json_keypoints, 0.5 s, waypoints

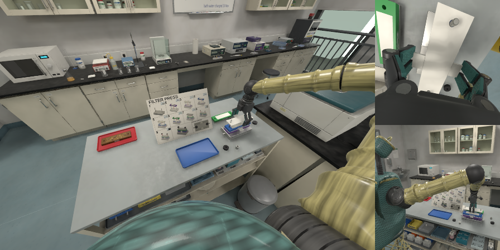R 671 -525 117, 0 0 -100, -98 -18 0, 99. Base. Head -14 44. Camera 130 -21 687, 70 -17 -70, -24 -97 0
{"arm": {"points": [671.3, -525.5, 237.2, 729.3, -514.3, 116.9, 612.3, -536.2, 117.4]}, "base": [0.0, 0.0, 0.000], "head": [-0.241, 0.768]}

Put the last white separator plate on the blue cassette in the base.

{"arm": {"points": [670.7, -525.2, 213.1, 723.9, -515.0, 92.9, 616.4, -535.0, 93.3]}}
